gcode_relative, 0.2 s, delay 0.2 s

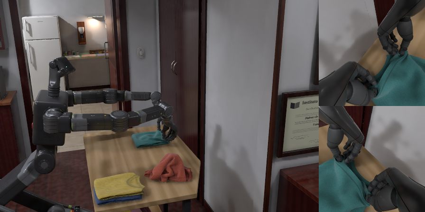R 681 -53 43, -38 12 -92, 87 37 -31, 3, tips 15 41 123, 21 59 125, 4 58 125, -12 59 122, -28 61 109. L 683 76 43, -39 -9 -92, -84 45 31, 1, tips 14 -42 123, 21 -57 126, 4 -59 125, -13 -58 122, -28 -59 110. Base. Camera 231 -1894 834, 21 93 -30, 97 -23 -3

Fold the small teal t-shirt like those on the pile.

T1 G91 G1 X2.6 Y1.4 Z2.8 A0.8 B-1.3 C0.0 S16.2
T1 M100 (thumb) 0.4 1.0 -0.2
T1 M100 (middle) -0.1 -1.1 -0.1
T2 G91 G1 X3.2 Y0.8 Z2.7 A-0.5 B-1.0 C-0.1 S15.9
T2 M100 (thumb) -0.8 -1.9 0.1
T2 M100 (index) 0.3 1.3 0.7
